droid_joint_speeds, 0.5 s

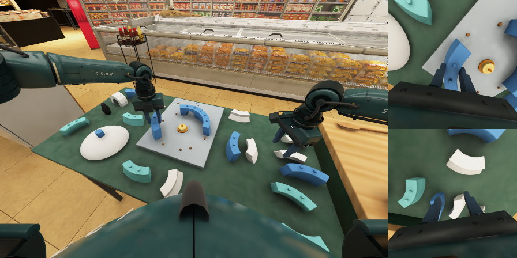R joints 113 70 -120 118 -87 79 -52, 389 -316 102, 1 0 -100, 99 14 1, 54. L joints 106 29 -119 81 -72 72 55, 537 175 97, 0 -1 -100, 17 -99 0, 33. Torso joints 372. Base. Head 0 46. Camera 110 0 481, 70 0 -72, 0 -100 0

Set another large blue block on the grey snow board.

[0.06, 0.69, 0.04, 0.16, -0.18, 0.25, 0.48, 0.51, 0.00, 0.00, 0.00, 0.00, 0.00, 0.00, 0.00, 1.00, 0.000, 0.000, 0.000, 0.000, 0.00, 0.00]
